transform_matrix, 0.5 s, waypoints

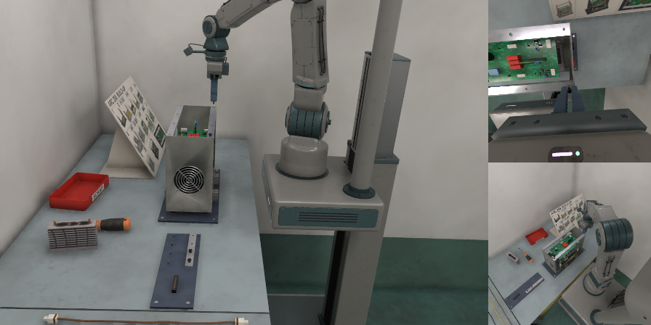R 341 -186 283, 0 0 -100, 0 -100 0, 8. Base. Camera 320 1250 639, -6 -92 -38, -100 4 6
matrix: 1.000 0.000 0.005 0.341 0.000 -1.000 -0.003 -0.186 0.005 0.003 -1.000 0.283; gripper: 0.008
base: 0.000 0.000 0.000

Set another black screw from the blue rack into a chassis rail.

matrix: 1.000 0.000 0.005 0.340 0.000 -1.000 -0.003 -0.185 0.005 0.003 -1.000 0.279; gripper: 0.006
